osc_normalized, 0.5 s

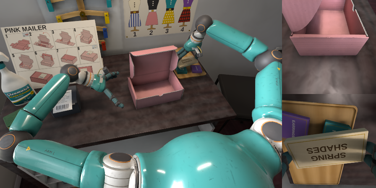R 623 -198 79, 22 4 -97, -13 99 1, 116, tips 0 -68 146, 12 64 146, -12 66 146. L 483 180 70, 0 -81 -58, -100 0 1, 126, tips 0 101 127, 12 -101 129, -12 -101 130. Base. Camera -67 216 662, 64 -15 -75, -22 -98 1

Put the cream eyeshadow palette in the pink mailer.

[-0.671, 0.139, 0.169, 0.000, 0.000, -0.204, -0.60, 0.000, 0.000, 0.000, 0.000, 0.000, 0.000, 0.000, 0.000, 0.000, 0.000, 0.000, 0.000, 0.000, 0.000, 0.000, -1.00, 0.000, 0.000, 0.000, 0.000, 0.000, 0.000, 0.000, 0.000, 0.000, 0.000, 0.000, 0.000]
